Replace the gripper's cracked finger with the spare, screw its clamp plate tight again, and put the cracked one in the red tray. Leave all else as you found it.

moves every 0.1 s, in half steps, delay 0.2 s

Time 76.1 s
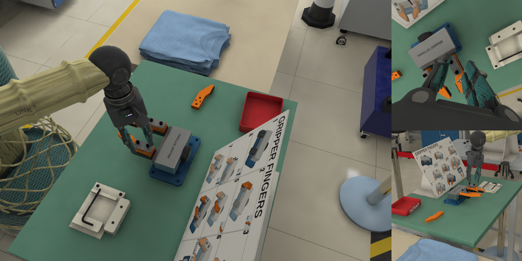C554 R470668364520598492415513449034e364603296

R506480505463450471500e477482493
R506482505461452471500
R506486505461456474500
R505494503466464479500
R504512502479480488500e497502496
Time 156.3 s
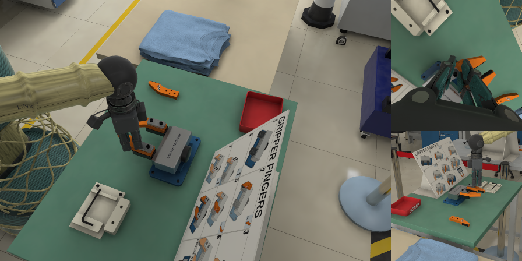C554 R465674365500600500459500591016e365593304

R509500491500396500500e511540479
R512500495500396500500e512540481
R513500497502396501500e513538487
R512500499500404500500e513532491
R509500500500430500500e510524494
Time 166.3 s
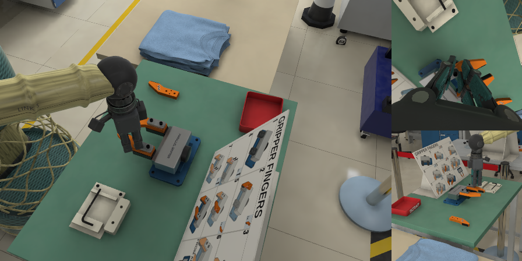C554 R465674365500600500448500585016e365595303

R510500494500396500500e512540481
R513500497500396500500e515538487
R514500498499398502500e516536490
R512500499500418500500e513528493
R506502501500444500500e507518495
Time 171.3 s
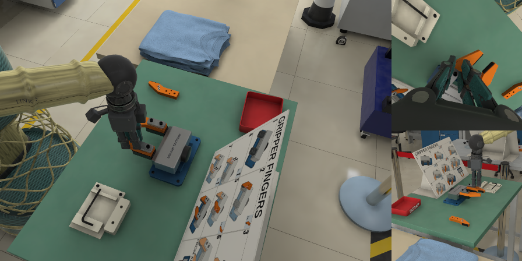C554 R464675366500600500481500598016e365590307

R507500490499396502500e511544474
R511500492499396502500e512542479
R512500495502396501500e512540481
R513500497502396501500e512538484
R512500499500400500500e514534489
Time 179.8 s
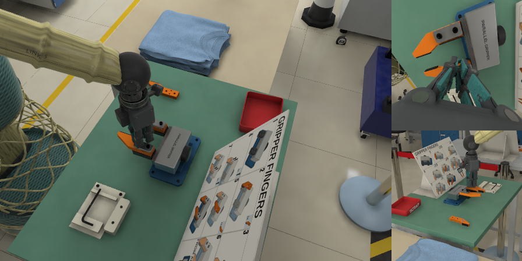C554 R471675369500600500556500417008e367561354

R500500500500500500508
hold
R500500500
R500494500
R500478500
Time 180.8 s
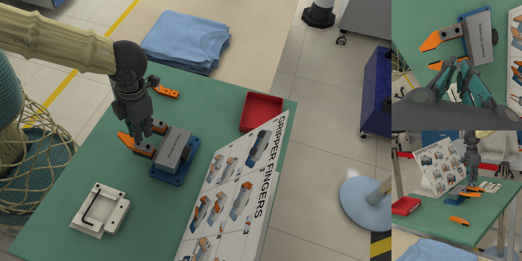C554 R470665368502600499566498425013e361558350

R467516463489404490500e460512415
R466516465487402491500e460516415
R467514468486402493500e459518417
R467514468483404494500e459522421
R466516465480404495500e458524423
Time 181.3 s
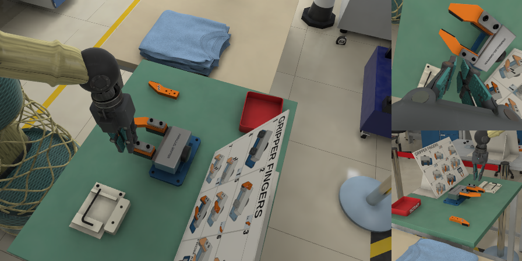C554 R461668360513599495599487504013e350561329

R466516465478404496500e458526428
R465516467475404496500e458528432
R467516468473404496500e457530434
R468514466470406496500e457528438
R466514465468406497500e457528443
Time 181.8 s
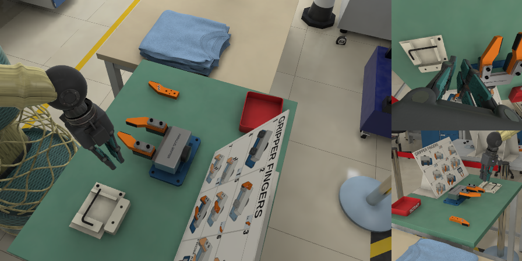C554 R452672350525596491556493582013e339568309

R467514468466408501500e457528447
R467514468463408502500e455528451
R465516467462408501500e453526454
R465516467460410500500e452524458
R465514467457412501500e453524463
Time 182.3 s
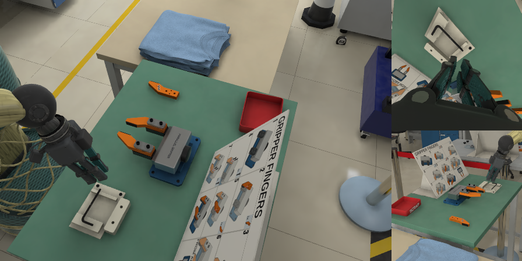C554 R443677341536592487473524593013e326576295

R467516468456414503500e454524466
R470518470458422504500e458520472
R477520475462436504500e470516480
R487528487479464503500
R495530497493488501500
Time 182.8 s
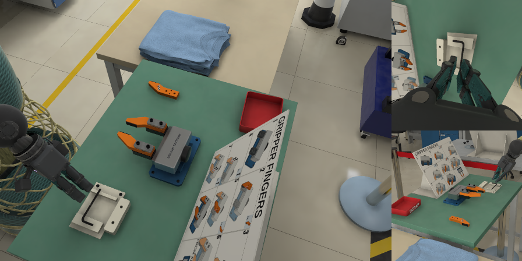C554 R434681333546587483421549536013e315582286

R500520500
hold
hold
hold
hold
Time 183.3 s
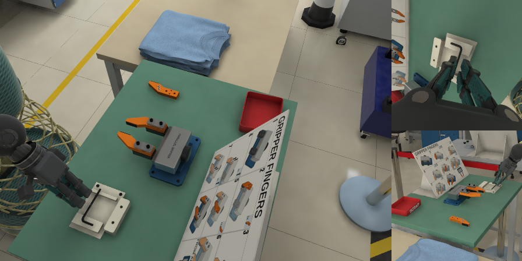C554 R434686332547587483419550530013e315583286

hold
hold
R501498503
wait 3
R504508500
R507518499
R513524497
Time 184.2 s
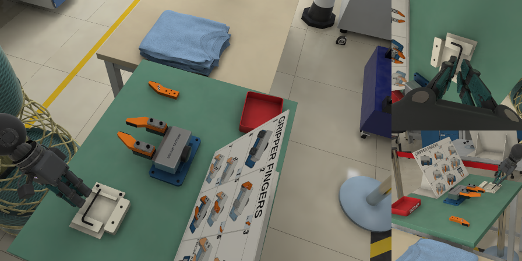C554 R434686333547587483419550530013e316583286

R513524496
R513524497e521512497
R513520497e520512496
R510516498e516508499
R507512499e511504501
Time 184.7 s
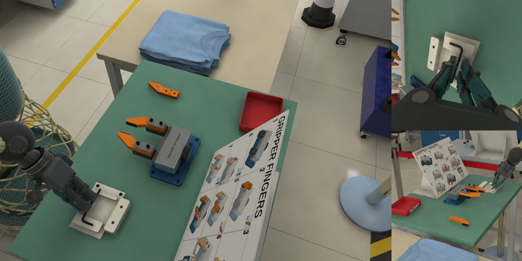C554 R437692332547587483419550531013e322585286

Re504502500
hold
R500504500499500502487
hold
R502502501498500499500
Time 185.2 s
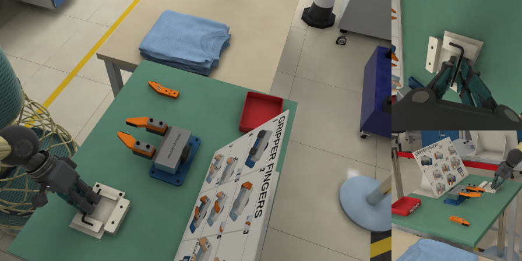C554 R438693331547587483419550530012e323586286

hold
hold
hold
R502488501502502501500
R504474504506504501500
R517464515525516499500e487510489
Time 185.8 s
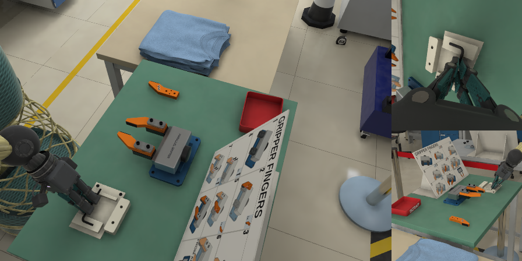C554 R438694331547587483419550530004e323586286

R532464525544528497500e492528476
R543468530556536499500e500538473
R547468535564542501500e504542473
R547466537565542503500e509544473
R547464535565542508500e513546473
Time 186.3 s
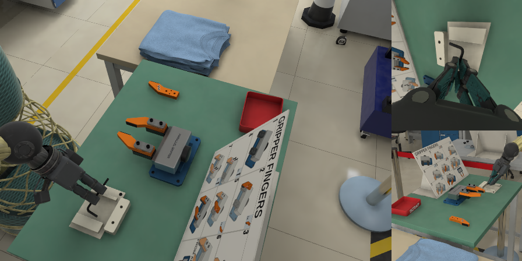C554 R446685337545589502430534562004e322592281

R547466535565542512500e519548476
R547466535566540515500
R547464535564538519500
R547462535564538523500
R547464537564536528500
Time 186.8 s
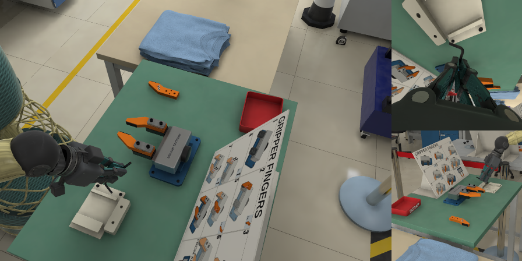C554 R458675346544582537460481590004e328603277

R548464537565536530500
R547464535563532531500e540552491
R546464534561530535500e541554494
R542472532556524535500e539548497
R536484527547520530500e537544498
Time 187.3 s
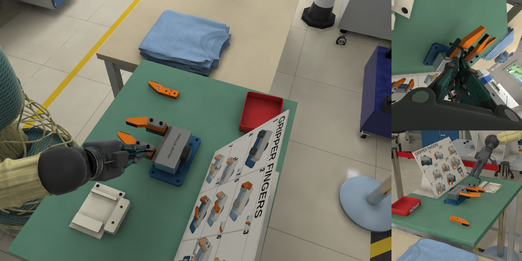C554 R471665355540564566500428570004e339614275

R521504515530512517500e522536495
R508522506513504506500
R501518503
R499508502
hold
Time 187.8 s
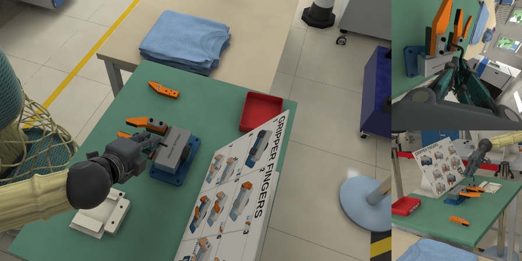C554 R477665359538550578521413545004e344621275

hold
R501502503
R500506504503500499500
R499508506503498499500
R500508504
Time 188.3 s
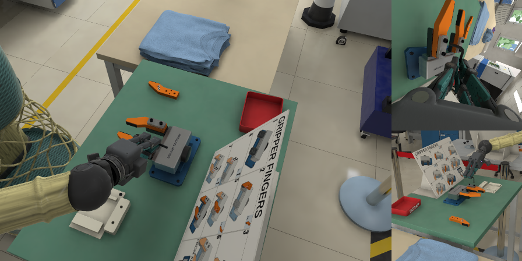C554 R477666360538550578521413545004e344622274

R501508503
R501506503
R499504502
R499504502
R499506502
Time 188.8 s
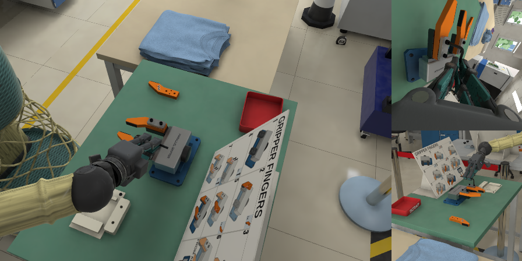C554 R477668360537549579521413544004e345623274

R500506500
R500508500
hold
R499508502
hold
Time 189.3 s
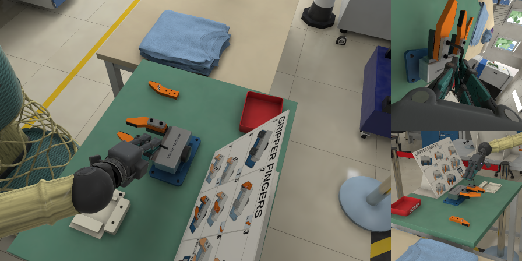C554 R477668360537548579521412543004e345624274

hold
R498502499498504499500
R498498499496506500500
R502498501496498500500
R504498504498490499500
R505502507500486500500
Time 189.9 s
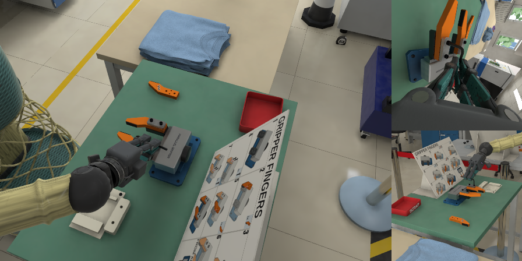C554 R477668360538550578522413545004e344622274

R503504508502486501500
R498504504500500500500
R495502497498516499500
R490502493499528497500
R491500491500530500500
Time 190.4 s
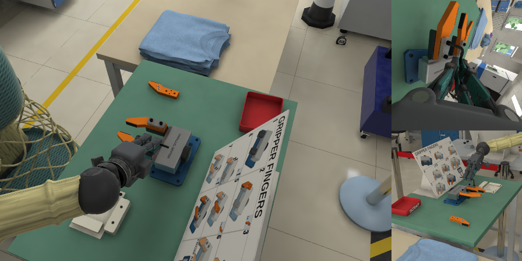C554 R477669360536550579521413545004e345623275

R493500492500520500500
R500500496499506502500
R507500504501486503500
R509500509500478500500e534532504
R504500502500498500500
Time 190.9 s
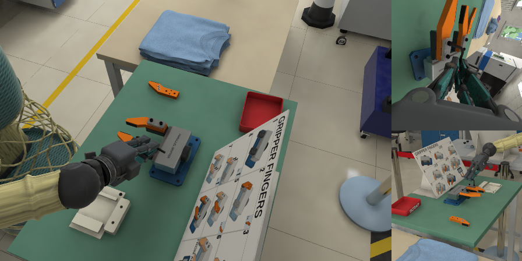C554 R476669359543550575525413543004e342620274

R496502496499522497500
R496500498499510497500
R503502504500486500500
R506504505501482503500
R503502504
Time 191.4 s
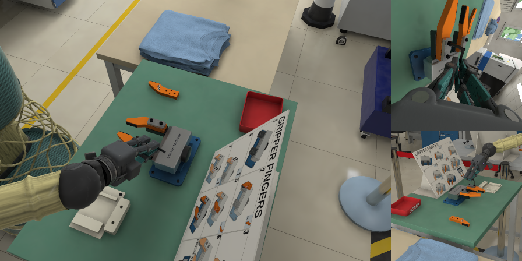C554 R476669360542549576524413543004e342622274

hold
hold
R498502499500508500500
R496502496498518499500
R493502492498526499500
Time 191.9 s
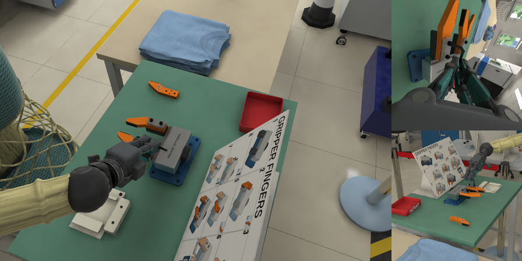C554 R476669360541549577524413543004e343622274

R493502492498530499500
R491502491499532502500
R491502491499534502500
R490502493499534502500
R488502492499534502500
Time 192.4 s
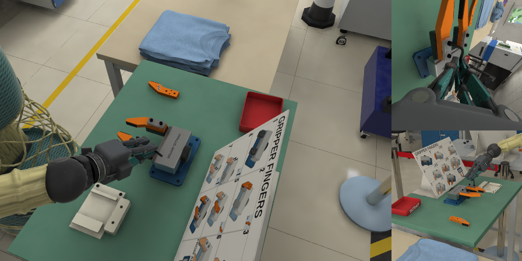C554 R474669358561549562534413535004e334610275

R487502494499534502500
R487502494498534504500
R487502494500534504500
R487502496500536504500
R485502495501536503500
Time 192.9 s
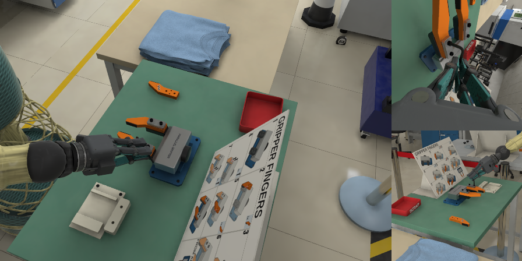C554 R471669357577549541543413523004e331585289

R484502496501536503500e515398614
R486502497501534503500
R486500497501534503500
R486500497501530503500
R488500496501524503500
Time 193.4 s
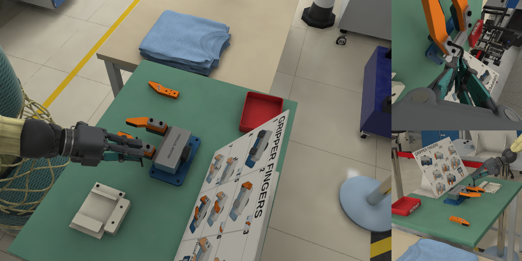C554 R468669356586548516547412509004e335561317

R492500498501516503500
R495500497
hold
hold
R494500499502512501500
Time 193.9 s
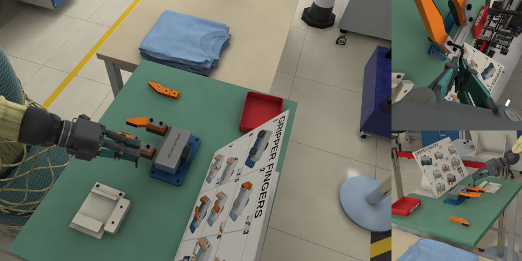C554 R467669356587549507549413505004e337555328

R489500499502520501500
R488500501502526501500
R486500502502532501500
R485500504502534501500
R485500504502536501500
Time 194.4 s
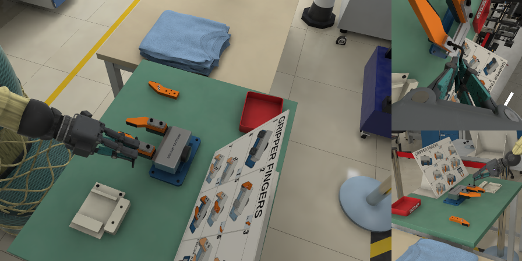C554 R465669356587549493549413497004e340549344

R485500504502534501500e521476642
R486500506502536501500e520482644
R486502506504536500500e517490645
R485500508504534500500e513498640
R487500509503530499500e508504614
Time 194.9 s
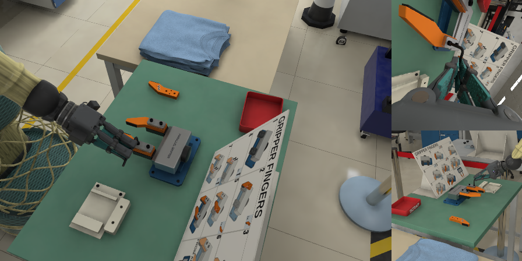C554 R462669357581549469546413484004e346544378

R489500508503526499500e506506579
R491502504505516498500e501504543
Re498502521
hold
R494500504
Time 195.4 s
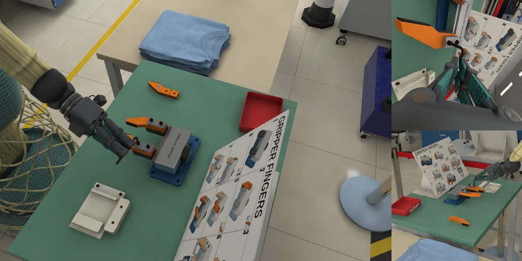C554 R461669358576549457543413478004e347545395

R496500503504504500500
R501500498503492499500
R505498494501482498500
R507482495500484500500
R504466497499492502500
R506464505496488512500
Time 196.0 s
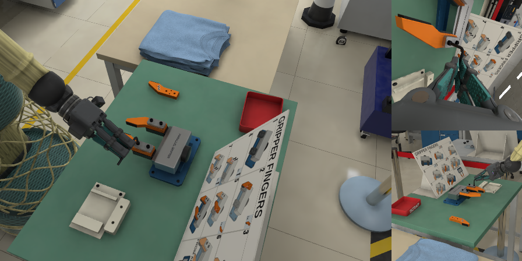C554 R461669358580549465545413481004e345543382

R514472507497478523500
R520488501497468532500
R522498504496458536500
R521504506496452534500
R522506504499450533500
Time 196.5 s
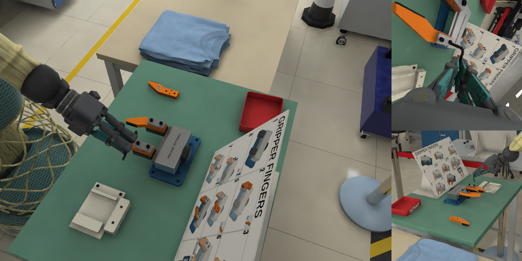C554 R465663358575562478562422494004e339541382

R522506504501448530500
R524506505504446524500
R524506505508444520500
R523506503510442516500
R524504505512442513500
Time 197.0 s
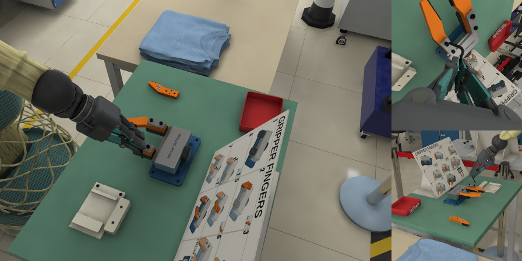C554 R471664360559580511575441529004e343547355

R525504508513442509500
R525504508516442504500
R524504505521444499500
R522502504523446494500
R523504507527446491500
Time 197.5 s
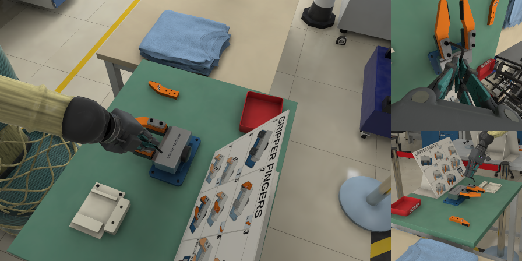C554 R477665361536581546556442559004e352566322

R524504510528446489500
R524504505531450487500
R523502507533454483500
R520500505531462482500
R517502506525472486500
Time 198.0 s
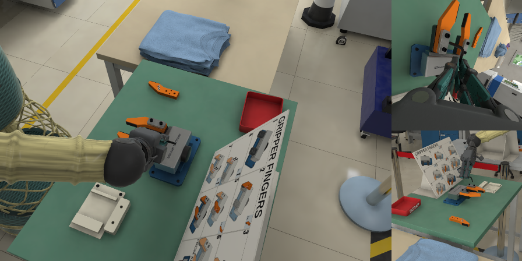C554 R483666362513564575519424562004e364595302

R511500505519482489500
R506500505512490495500
hold
R499500502501500498500
hold
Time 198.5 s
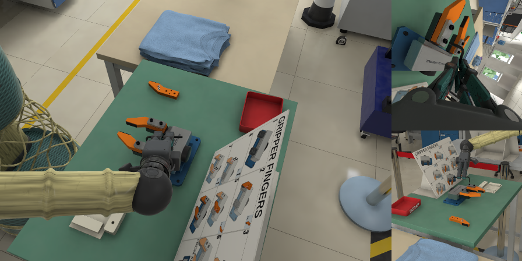C554 R486666362503550587499413550004e370607299

hold
R501502503
R499506502503502499500
R499506502
R500506500
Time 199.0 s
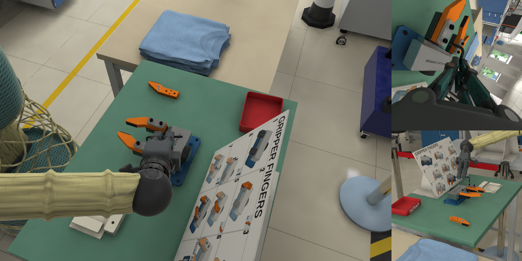C554 R486666362504550587499413550004e370607298

R502504501
R501504503
R497502501501500498500
R498504499
R500504500
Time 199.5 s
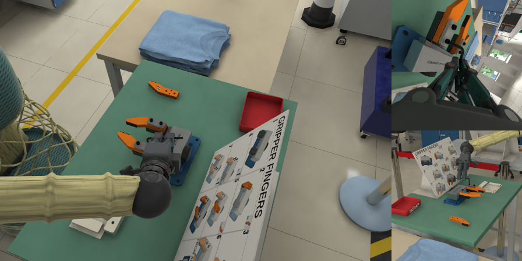C554 R486668363504549587499413549004e369608297

R501504503
R501504503
R499504502
hold
hold
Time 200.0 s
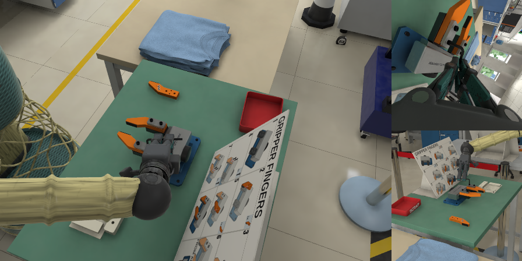C554 R486669362504548587498413549004e370609297

R501502498500508500500
R498502495500518500500
R497502492498526499500
R496502489500532500500
R496502487500534500500
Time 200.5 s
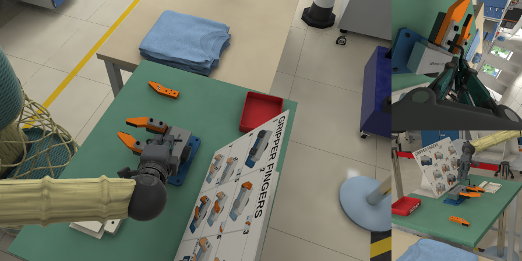C554 R486669361512548587502412548004e364606294

R496502487499534502500
R494502486499534502500
R493502487499534502500
R491502487499536502500
R491500487499534502500
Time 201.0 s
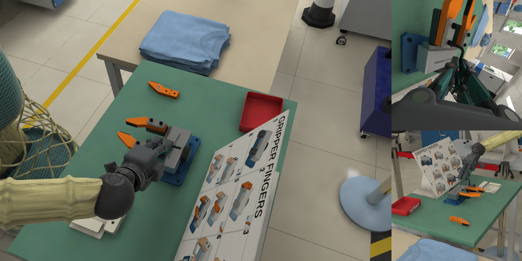C554 R484669359538548579516412545004e352601289

R491502487501534503500
R490502488500534504500
R488502487500536504500
R487500489500536504500
R486500488501536503500
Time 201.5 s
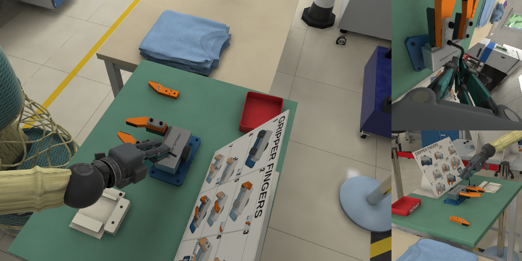C554 R482669356560548564529412539004e342595287

R486502488503534504500
R487500491503530504500
R488502492503524504500
R492502494503514504500
hold
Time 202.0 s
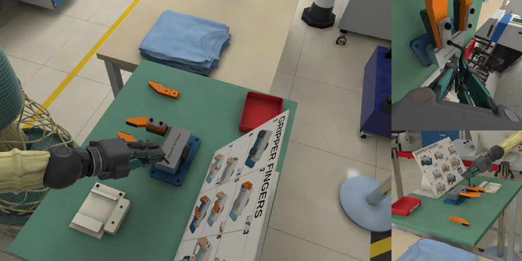C554 R480669355576548544538412529004e336589289

hold
R492500494503512504500
R487500494503522504500
R486500493503530504500
R483500494503534504500
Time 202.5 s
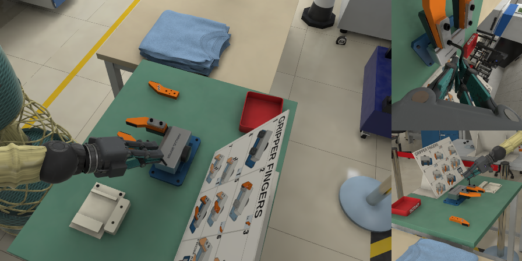C554 R479669354579548538540412526004e336587290

R483500494504536502500
R482500496504536502500
R484500496503532504500
R486500497503526504500
R487500498504518502500
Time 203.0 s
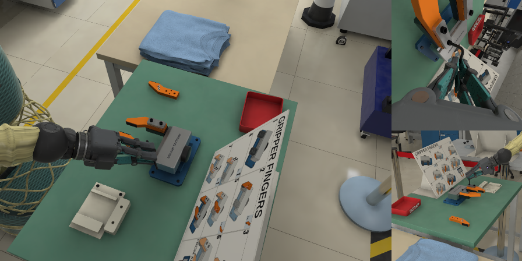C554 R476669354587548515546412514004e336580296

hold
hold
R501500498502492501500
R509498500502482501500
R508484502500484500500
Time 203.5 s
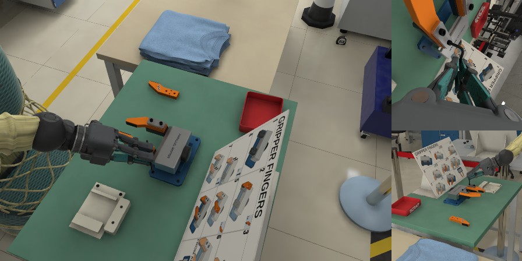C554 R475669353587548508547412511004e337579297

R503468499496492498500
R489466495479490498500
R477482488459480502500
R467504481440468504500
R461522476428458506500
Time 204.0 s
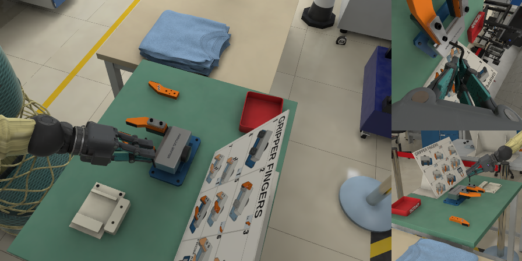C554 R474664352586549516545414526004e332571303

R457530474422454508500
R453530472420452507500
R453530474422448508500
R453532474426446510500
R455532473428444511500
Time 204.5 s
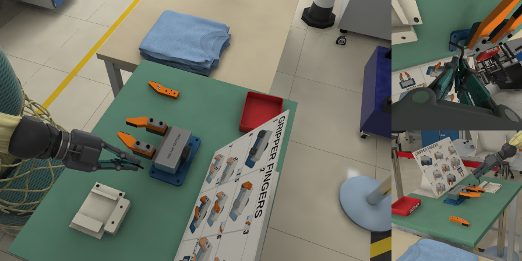C554 R463671346577562511523456587004e330555323

R455532473428440514500
R455530473432440515500
R455530473435438514500
R454530475437434515500
R454532475438434516500
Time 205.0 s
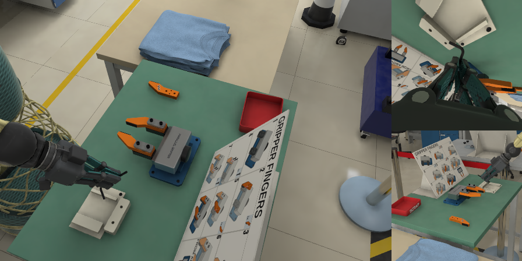C554 R451679339565575505471519594004e330549336

R456530476443436516500
R462526479450440515500
R469520482462452513500
R479514488475468510500
R489506495488484505500
